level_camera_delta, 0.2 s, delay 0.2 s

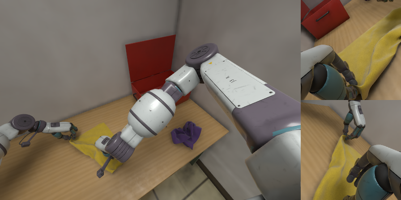R -220 635 236, -3 100 2, -79 -4 61, 32, tips 21 32 153, 30 84 155, 6 84 154. L -509 696 357, 1 100 1, -84 1 -55, 0, tips 23 -51 152, 31 -69 154, 6 -64 152. Base. Head -12 45. Camera 1545, 0 71 71, 100 0 0

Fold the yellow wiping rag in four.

R476487560501470500506t501496500i500504500m500504500 L500500500t501477490i498517493m500504498 B500500500
